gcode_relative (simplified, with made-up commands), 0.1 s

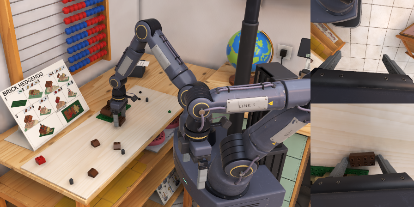R 320 -527 27, 0 0 -100, 55 83 0, 79. L 241 270 337, 0 0 -100, 0 100 0, 110. Base. Camera 564 1016 1021, -23 -83 -50, -97 26 1

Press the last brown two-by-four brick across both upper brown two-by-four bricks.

T1 G91 G1 X0.0 Y0.0 Z0.0 A0.0 B0.0 C0.0 S39.0
